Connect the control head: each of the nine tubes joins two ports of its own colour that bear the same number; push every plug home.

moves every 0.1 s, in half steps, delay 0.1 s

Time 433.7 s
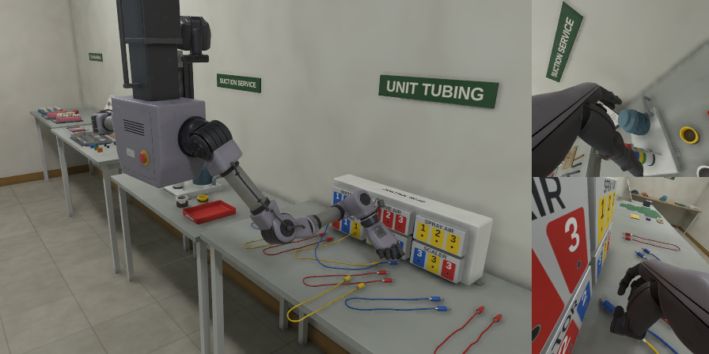C518 R611670562530592523546508411009t515529609i522563609m505543575r489540566l473537559e512634537 L410605741482594530440514421096t515512623i526395624m505394625r484394622l460398603e326578683

R501530503
R501514503501498498500
hold
hold
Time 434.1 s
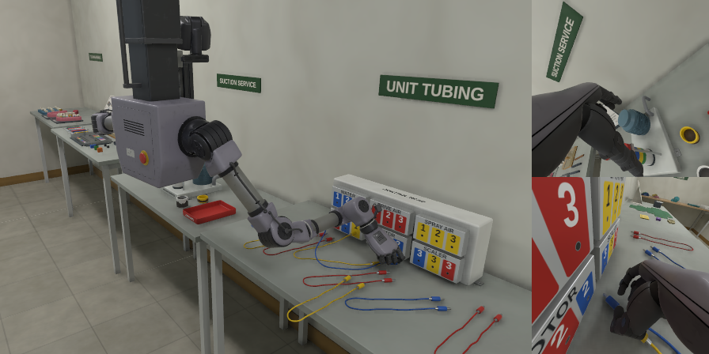C518 R612675562531591527552508415009t515529609i522563609m505543575r489540566l473537559e510635535 L410605741482594530440514421096t515512623i526395624m505394625r484394622l460398603e326578683

hold
R504502501500506500500t500498499i500502500
R508506503502510501500
R510506507502514501500t500498500i500502500
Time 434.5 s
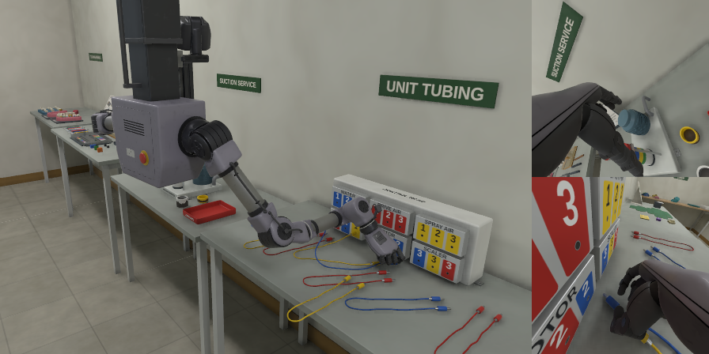C518 R612675562531591526551508414009t515529609i522564609m505543575r489540566l473537559e510635535 L410605741482594530440514421096t515512623i526395624m505394625r484394622l460398603e326578683

R510508507500514500500
R510508507500514500500
R510512507499512502500
R507520504499508502500
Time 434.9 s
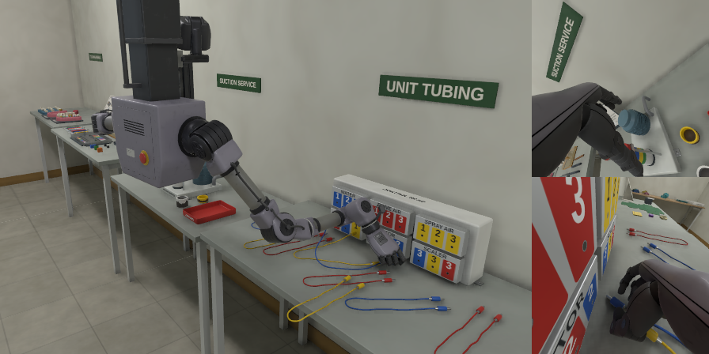C518 R614677563533591524542508410012t515527609i523565609m505543575r489540566l473537559e512634541 L410605741482594530440514421096t515512623i526395624m505394625r484394622l460398603e326578683

R503524502
R498520499
hold
hold
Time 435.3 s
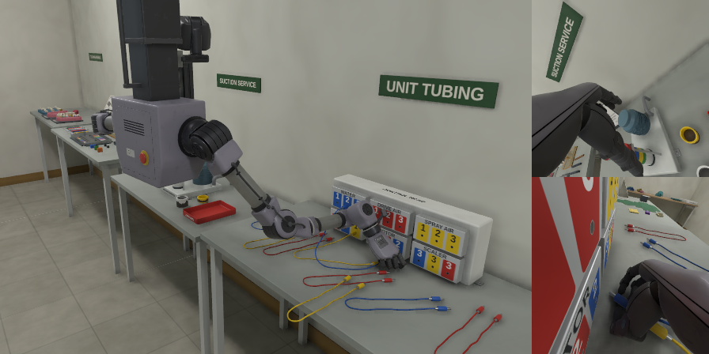C518 R615680564534592522539508408012t515527608i523565609m505543575r489540566l473537559e513633545 L410605741482594530440514421096t515512623i526395624m505394625r484394622l460398603e326578683

Rt500503500i500499500
Rt500506500i499495500
hold
Ri500496500
